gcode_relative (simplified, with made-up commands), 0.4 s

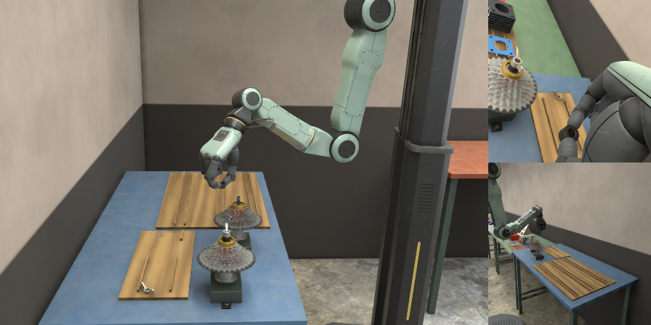R 475 262 227, 3 4 -100, 54 84 5, 6, tips 22 38 128, 24 71 131, 8 55 76, -13 52 67. Base. Camera 297 1452 678, 9 -95 -30, -99 -10 2

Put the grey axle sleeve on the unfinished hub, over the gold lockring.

G91 G1 X-33.7 Y-61.1 Z-25.0 A0.8 B-0.3 C-3.8 S0.0
